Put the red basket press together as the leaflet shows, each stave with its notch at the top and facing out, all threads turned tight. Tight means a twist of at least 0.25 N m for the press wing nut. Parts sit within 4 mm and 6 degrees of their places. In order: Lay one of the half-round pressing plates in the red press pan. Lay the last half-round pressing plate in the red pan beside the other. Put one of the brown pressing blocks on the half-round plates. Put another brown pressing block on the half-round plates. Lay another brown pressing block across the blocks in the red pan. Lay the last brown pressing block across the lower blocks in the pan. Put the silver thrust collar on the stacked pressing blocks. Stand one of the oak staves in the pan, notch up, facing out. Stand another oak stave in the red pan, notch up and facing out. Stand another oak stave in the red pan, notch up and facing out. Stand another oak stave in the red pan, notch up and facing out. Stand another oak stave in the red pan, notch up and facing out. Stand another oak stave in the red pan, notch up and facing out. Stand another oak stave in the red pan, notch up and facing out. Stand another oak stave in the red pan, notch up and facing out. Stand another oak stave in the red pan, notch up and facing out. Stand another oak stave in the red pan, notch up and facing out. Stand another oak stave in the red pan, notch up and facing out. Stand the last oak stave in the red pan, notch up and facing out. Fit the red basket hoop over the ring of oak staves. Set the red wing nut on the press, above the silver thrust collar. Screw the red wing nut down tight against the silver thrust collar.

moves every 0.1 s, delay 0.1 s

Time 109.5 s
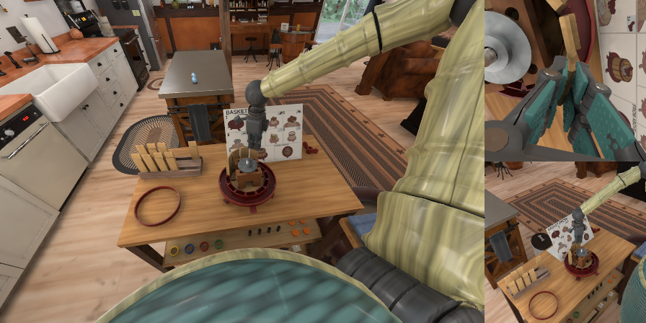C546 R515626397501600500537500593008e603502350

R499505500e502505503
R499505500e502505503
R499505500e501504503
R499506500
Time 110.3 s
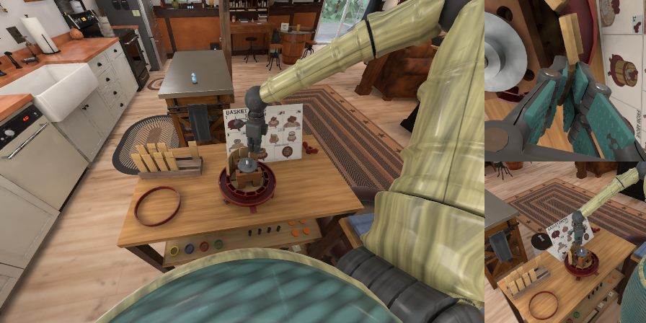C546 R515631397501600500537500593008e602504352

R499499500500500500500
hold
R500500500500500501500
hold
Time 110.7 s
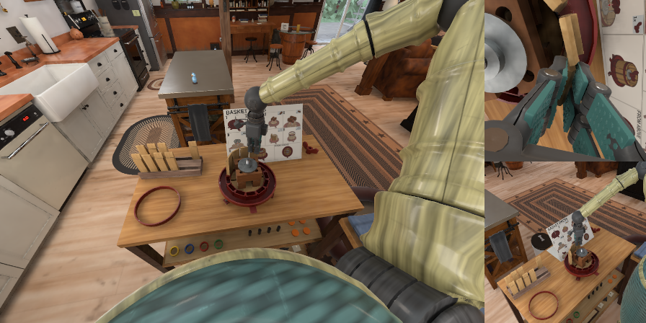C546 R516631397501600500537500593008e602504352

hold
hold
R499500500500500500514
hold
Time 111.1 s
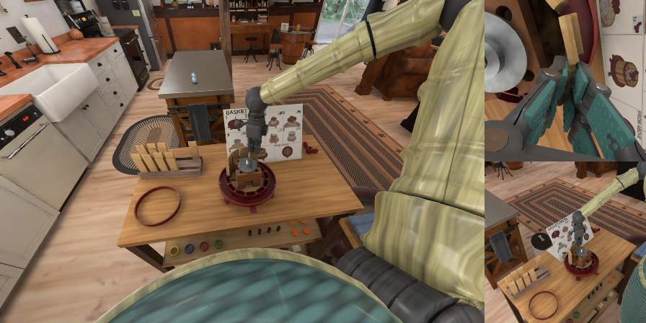C546 R516631397501600500537500593016e603504352

hold
hold
R499499499
R499494499
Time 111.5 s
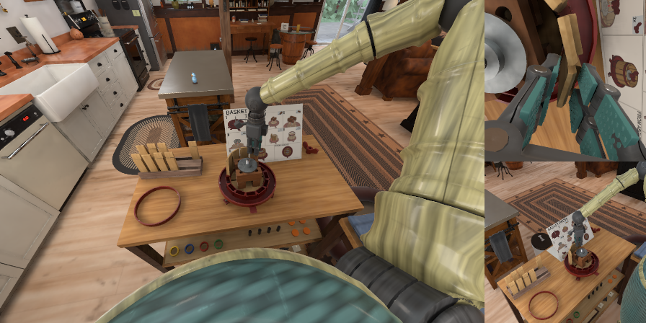C546 R515631397500600500537500593022e603504352

R499487500
R491476500500499500500
R479466499500497500508e492488495
R462468499500495500500e479489502
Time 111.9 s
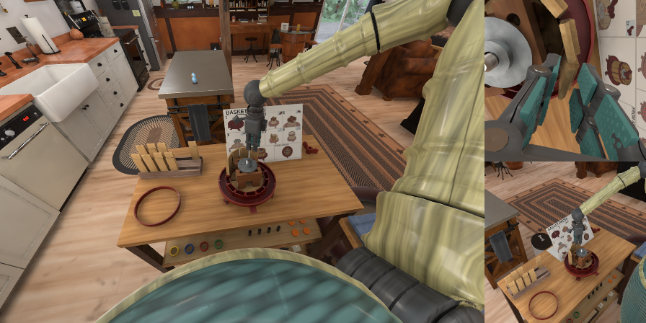C546 R511621397500600500535500594023e601500350

R448480499500493500500e463492511
R441490500500492500500e453495516
R439494499500491500500e451498517
R439494499500491501500e451501516
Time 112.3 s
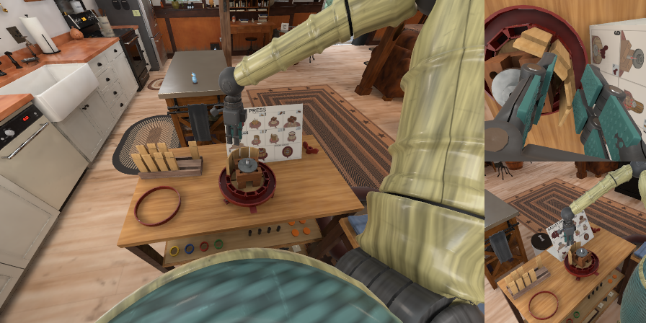C546 R484614397501600500522500598030e583497355

R439494499500492501500e451503514
R438495499500492501500e451504513
R438496499500491501500e451506511
R439495499500491501500e451507509
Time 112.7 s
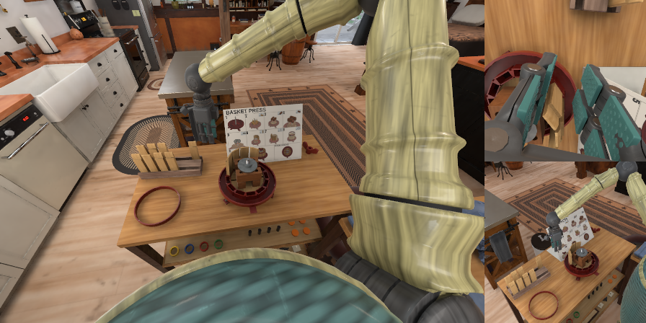C546 R461612397500600500511500599030e561499361

R440494499500492501500e452509508
R439496499500492501500e451511507
R439500499500492501500e450514506
R439505499501492501500e449517505
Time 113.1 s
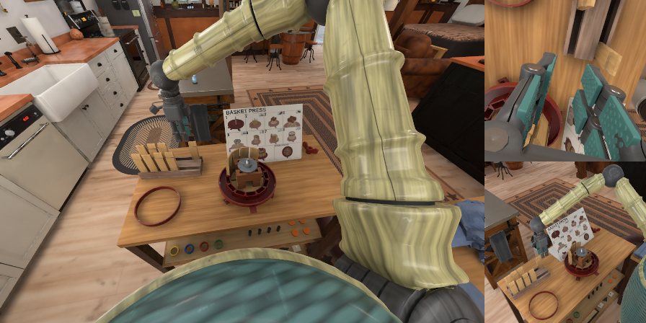C546 R435610397500600499499501600030e539504364

R440510500501494501500e448520504
R442517500500496501500e447524503
R443522500e447526501
R447526500e450528499
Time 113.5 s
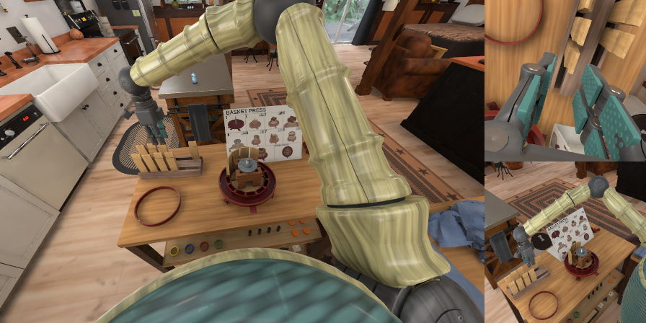C546 R406618397500600499492501600030e516514366

R451527499e454529498
R462523499e464525498
R475516500e476517498
R488508501
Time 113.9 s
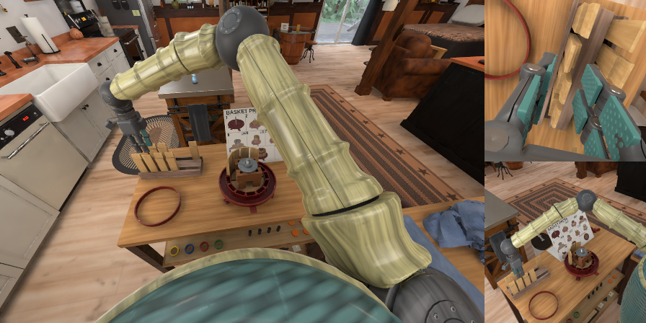C546 R392627397500600499492501600030e499525365

R497502501
hold
hold
hold
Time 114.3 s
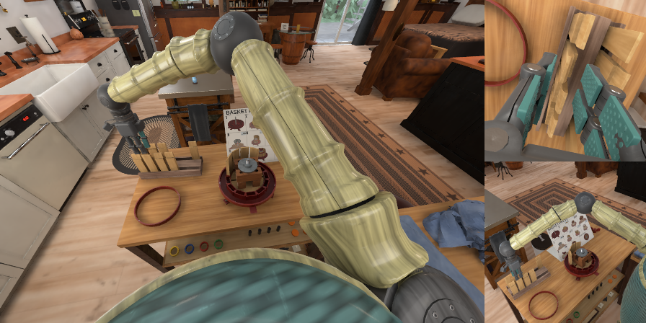C546 R392627397499600500492500600030e499525365

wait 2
R501500501
hold
R501501500
hold
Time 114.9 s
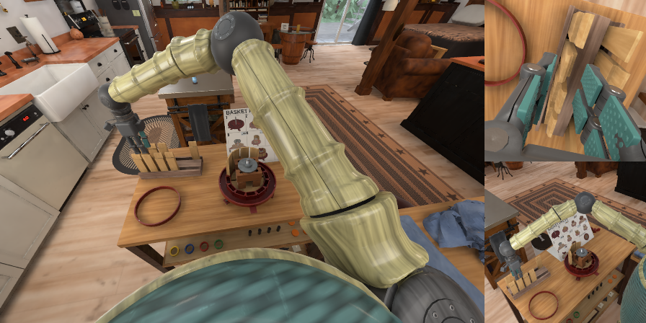C546 R392628397499600500492500600030e499525365

hold
R500508500
R500517500
R500525500
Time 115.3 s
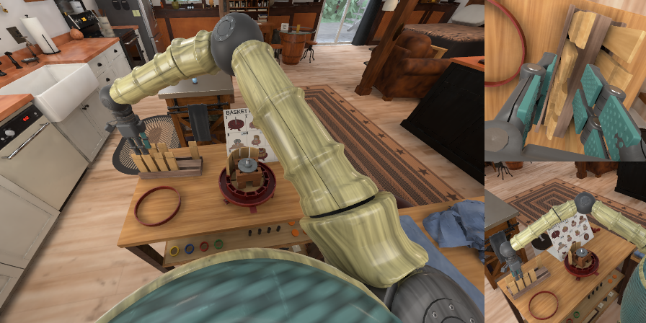C546 R392631397499600500492500600030e498527365

R500527500
R499521500e496512503
R500512500500500500470e498509503
R501505500e500503501
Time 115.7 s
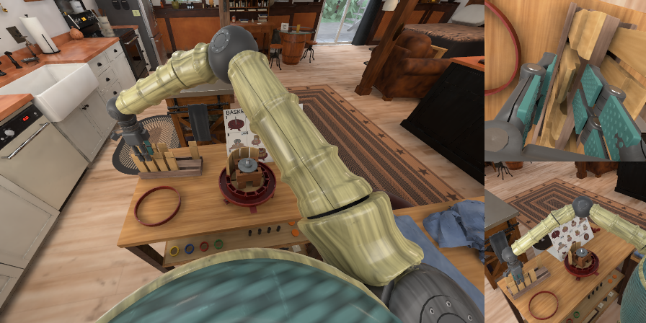C546 R392640397499600499492501600028e496532366

Re500500500
hold
R500498499
R500491500
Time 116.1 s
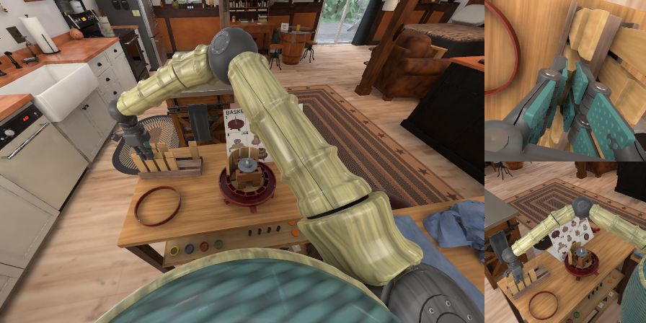C546 R392640397499600499492501600008e497532366

R500480500
R500463499e506483496
R500449499e508476493
R500439500e509473491
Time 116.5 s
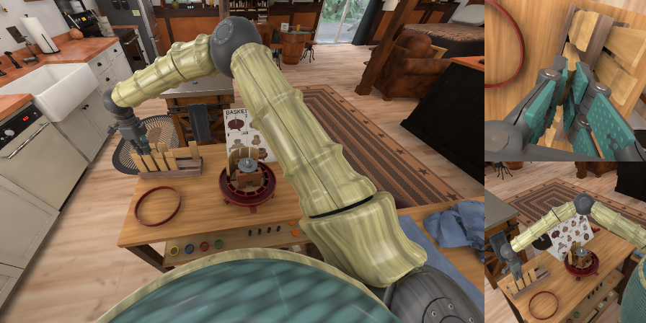C546 R392626397499600500492500600008e499524364

R500437500e509473490
R503437499e510473490
R509440499500501499500e515472490
R528453499500506499500e529470494
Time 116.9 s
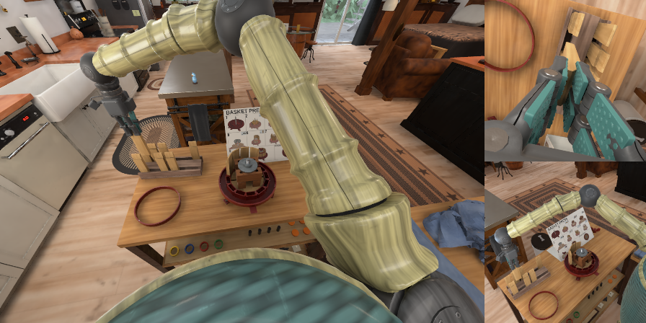C546 R394599397499600500493500600008e504512360

R547469499500511500500e545468497
R560483498500513500500e555470498
R565491498499514499500
R565494498499514499500
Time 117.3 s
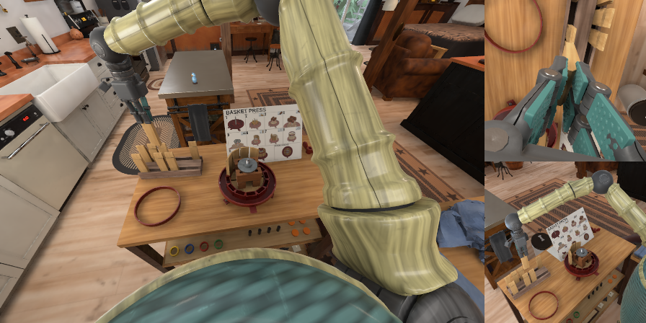C546 R420589396499600500514500599008e526498358

R564494498499513499500e556479493
R564494497500513499500e556482492
R566495497500514499500
R565495498499514499500
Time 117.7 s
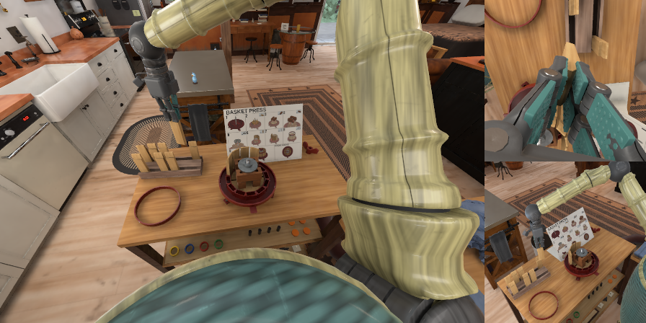C546 R445587395499600501531500595008e550489354

R565494497499513499500e556488485
R564494497500513499500e556491484
R565495498500514499500
R565495498499514499500
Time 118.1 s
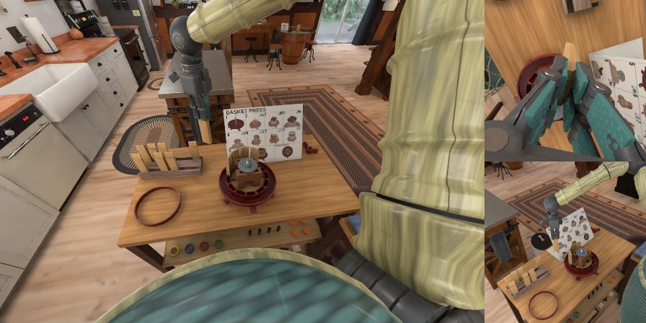C546 R473584393500600501549500587008e575485346

R564495497499514499500e554497478
R565494497500514499500e555500476
R565494498500513499500e553501474
R565495498500513499500e551503473
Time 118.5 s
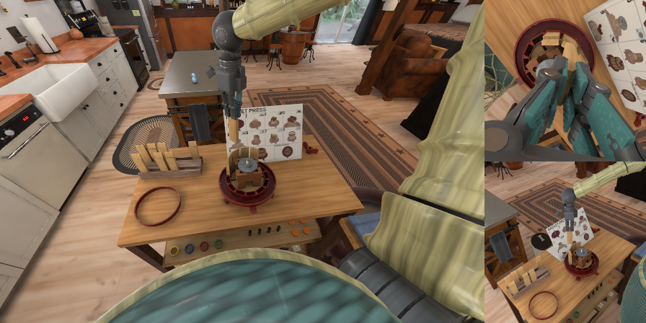C546 R500581392499600500565500576008e599484335

R563498497500514499500e549507473
R555514497499512499500e541511481
R544533499499509499500e529514492
R525550501500505499500e511514507
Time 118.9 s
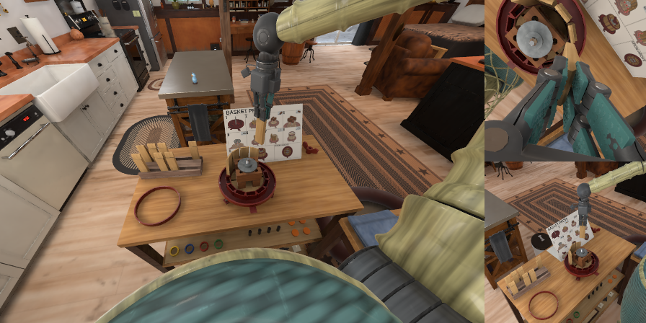C546 R523587391499600500577501563008e617489328

R508560501500502499500e497514519
R500562500e489513525
R499557499e488513524
R500542499e491511518
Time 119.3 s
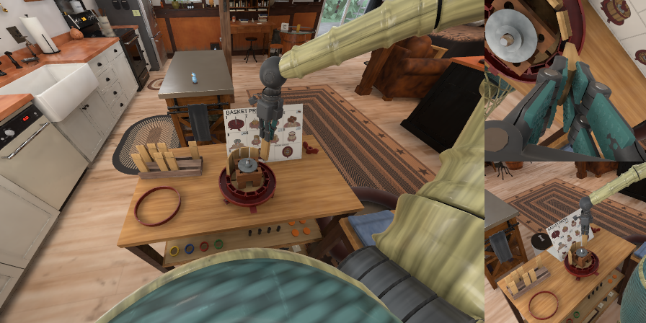C546 R526613391500600499578500562008e614495336

R500527499e494508511
R500512499e497504505
R499504499
hold
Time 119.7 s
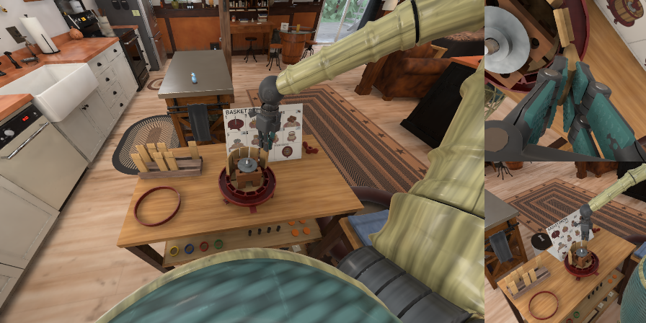C546 R526620391500600500578500562008e613497339

hold
hold
R498501499
R496502498
R496503498
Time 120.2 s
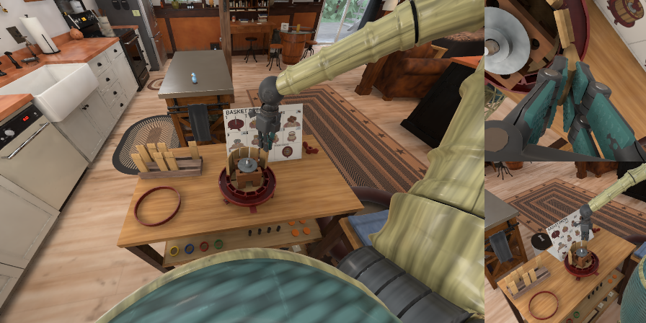C546 R526621391500600500578500562008e612497340

R497504499500500501500
R499504500
R500505500
R499505499
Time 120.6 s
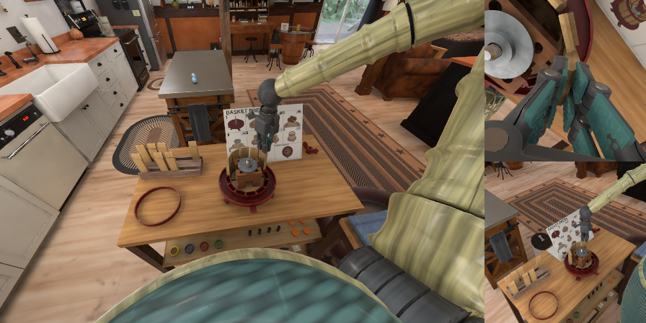C546 R525622390499600499578501562008e611497341

R499505499
R499505499
R500505500
R500505500
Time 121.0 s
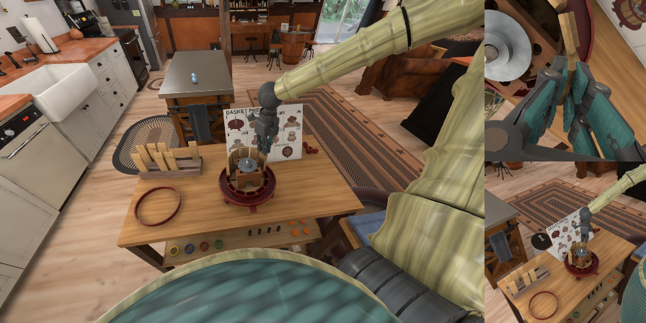C546 R525625390499600500578501562008e610498342

R499505500
R499505499e499503504
R499505499e500503503
R500505500e499503503
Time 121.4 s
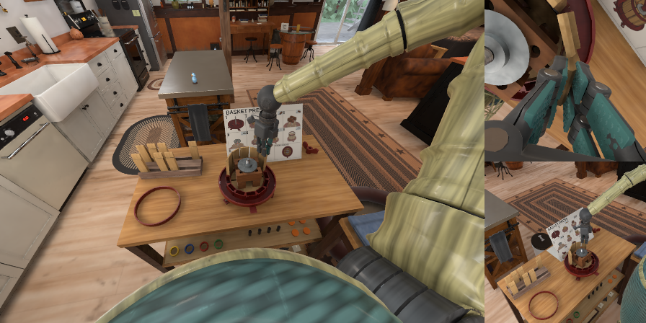C546 R525627390499600499578501562008e610499344

R500506500e499503503
R500505500e498502503
R499505499e498501502
R499505499e498502502
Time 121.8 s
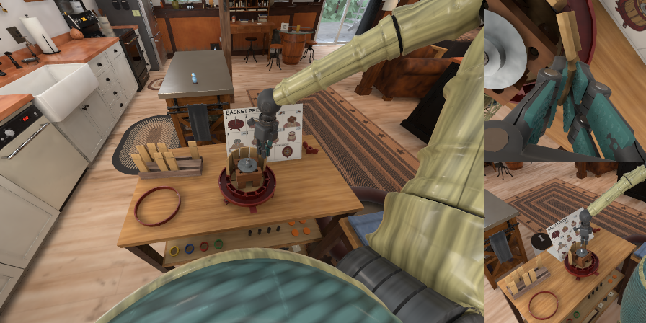C546 R525630390499600499578501562008e609500345

R500505500e498502503
R500505500e499502503
R500500500
hold
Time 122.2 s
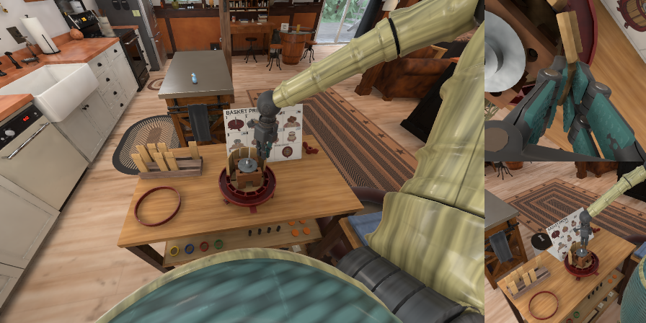C546 R525631390499600500578501562008e609500345

hold
hold
hold
hold
R499500500500500500514
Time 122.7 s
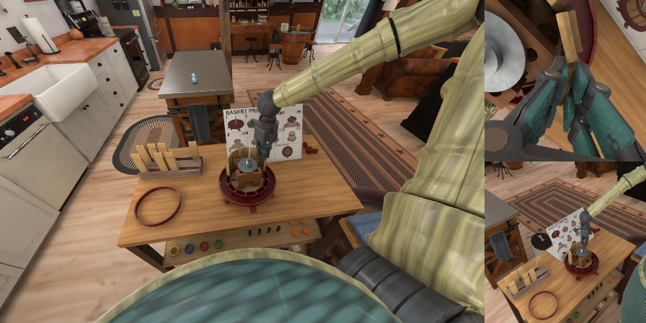C546 R525631390499600500578501562008e609500345

hold
hold
hold
R500497499
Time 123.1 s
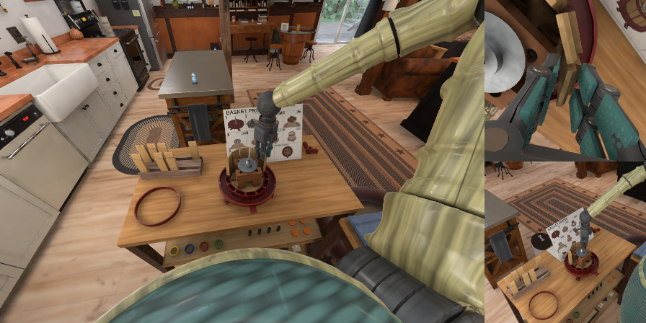C546 R525631390499600500578501562022e609500345

R499489499
R496479500
R487466501500499500500e498489490
R474459503500497499508e489487494
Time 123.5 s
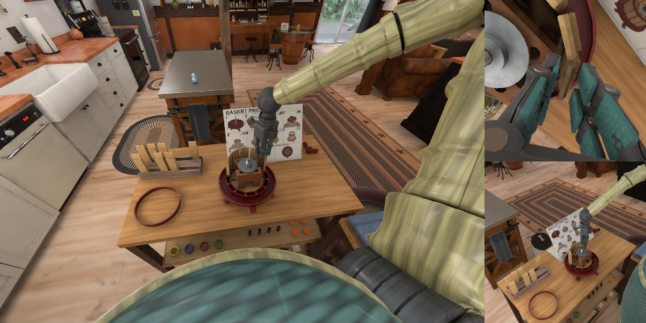C546 R522622391499600500578501562022e609497342

R456469506500492499500e472490508
R442486509500487500500e456496521
R435500510500486500500e448501528
R435506510500487500500e445506529
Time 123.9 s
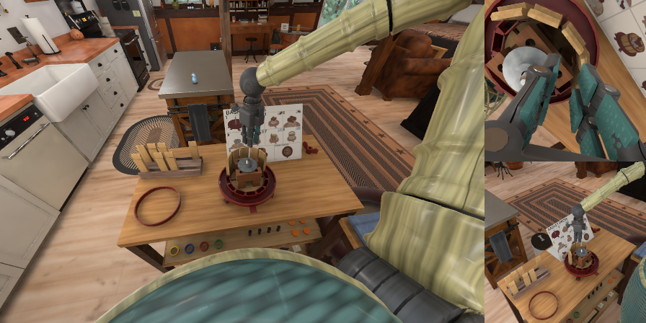C546 R500614394500600500567500574030e592494349

R436507509500488501500e445509527
R435508509500488501500e446511524
R435508509500488501500e446514523
R435509509500488501500e446516521
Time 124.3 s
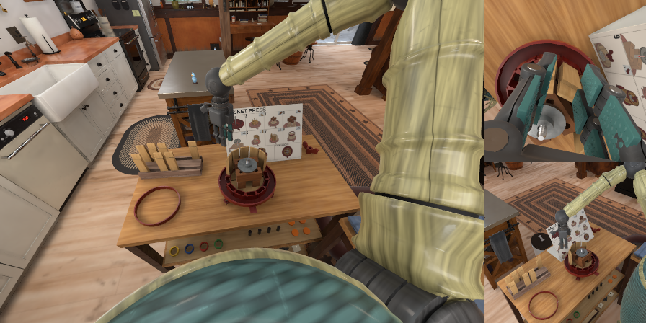C546 R476616398500600499555500584030e568498360

R435508509500488501500e447518518
R435508509501487501500e446520516
R435508509501487501500e447522513
R435508509501488501500e447524511
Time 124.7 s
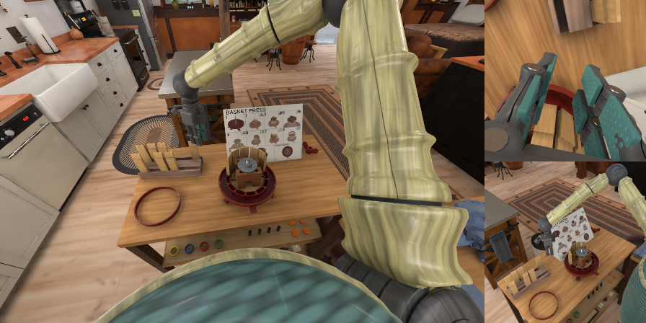C546 R445620403500600499536501593030e545506367

R435508509501488501500e446526509
R436508510500488501500e446527506
R436508509500488501500e445530504
R436508509501488501500e445532501
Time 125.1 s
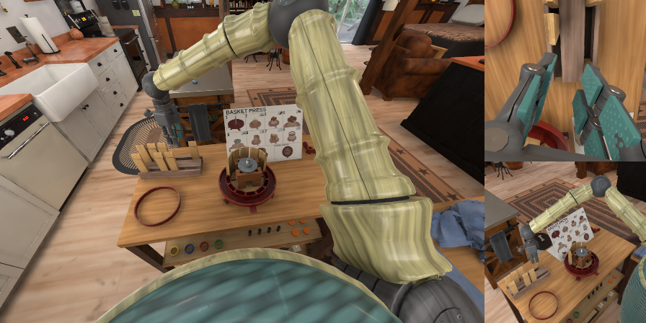C546 R417623407500600499519501598030e521518370

R436509510501488501500e444534497
R436509509501488501500e443537494
R438508509501488501500e444537490
R445507508501489501500e448535487
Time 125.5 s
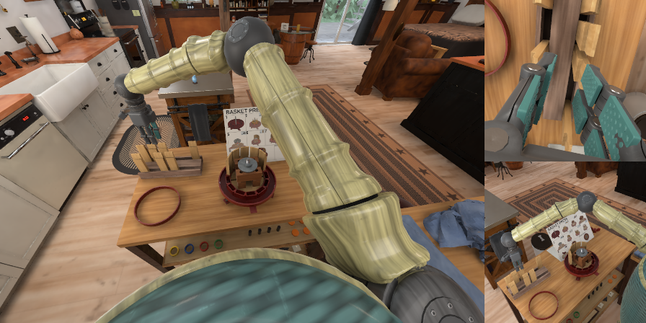C546 R393626411500600498503501600030e496534367

R460506506501492501500e461529489
R475504503502496501500e476518492
R489501502502498501500
hold
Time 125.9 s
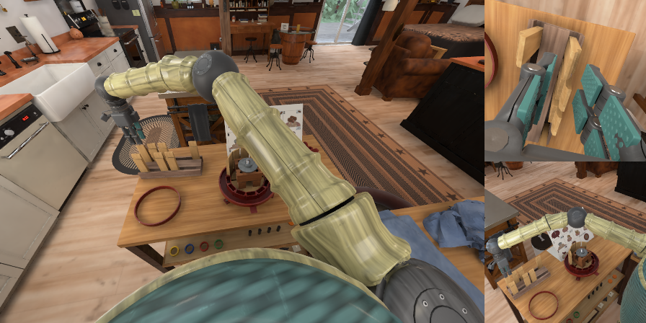C546 R378628413500600499493501600030e484543363

hold
R500502501
R500509501
R500517501
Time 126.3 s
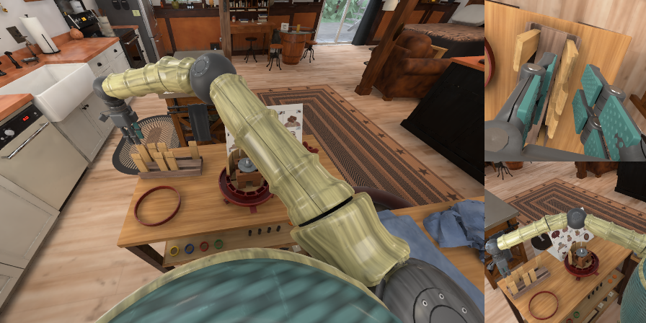C546 R378628414499600500492500600030e484544364

R500524501
R500527501
R500522500
R500512500500500500470
